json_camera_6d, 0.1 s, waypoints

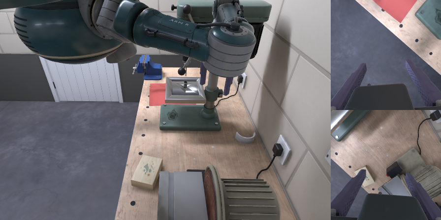R 155 -77 695, 0 81 59, 69 42 -59, 80. L -218 -277 1100, 0 81 59, 69 43 -58, 80. Camera 739, 0 -81 -59
{"right": {"position": [0.155, -0.077, 0.695], "rotation": [0.723, -0.410, 0.557, 0.691, 0.424, -0.585], "gripper": 0.080}, "left": {"position": [-0.218, -0.277, 1.100], "rotation": [0.723, -0.409, 0.556, 0.691, 0.425, -0.585], "gripper": 0.080}}

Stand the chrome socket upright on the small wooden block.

{"right": {"position": [0.154, -0.076, 0.699], "rotation": [0.722, -0.410, 0.557, 0.691, 0.424, -0.585], "gripper": 0.040}, "left": {"position": [-0.218, -0.277, 1.100], "rotation": [0.724, -0.409, 0.556, 0.690, 0.426, -0.585], "gripper": 0.080}}
